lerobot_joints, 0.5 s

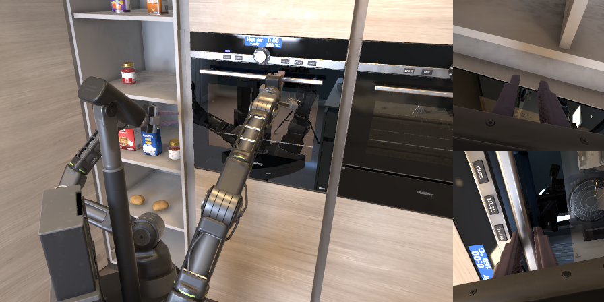R joints -46 39 4 42 -9 13 83, 599 269 1363, 67 72 19, 13 13 -98, 18. L joints -26 -70 -22 110 -53 50 87, 275 574 1155, 93 32 -17, 17 5 98, 28. Torso joints 341. Camera -72 -806 1640, 36 84 -41, 92 -39 1
{"right_j1.pos": -46.4, "right_j2.pos": 38.8, "right_j3.pos": 4.1, "right_j4.pos": 42.3, "right_j5.pos": -9.3, "right_j6.pos": 12.8, "right_j7.pos": 82.8, "right_grip.pos": 16, "left_j1.pos": -26.0, "left_j2.pos": -69.9, "left_j3.pos": -22.0, "left_j4.pos": 110.1, "left_j5.pos": -52.8, "left_j6.pos": 50.0, "left_j7.pos": 87.2, "left_grip.pos": 25, "t1.pos": 340.9}

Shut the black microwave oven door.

{"right_j1.pos": -45.9, "right_j2.pos": 39.2, "right_j3.pos": 4.9, "right_j4.pos": 42.5, "right_j5.pos": -9.2, "right_j6.pos": 11.2, "right_j7.pos": 82.1, "right_grip.pos": 38, "left_j1.pos": -25.9, "left_j2.pos": -70.0, "left_j3.pos": -22.0, "left_j4.pos": 110.2, "left_j5.pos": -52.8, "left_j6.pos": 50.0, "left_j7.pos": 87.2, "left_grip.pos": 25, "t1.pos": 341.0}
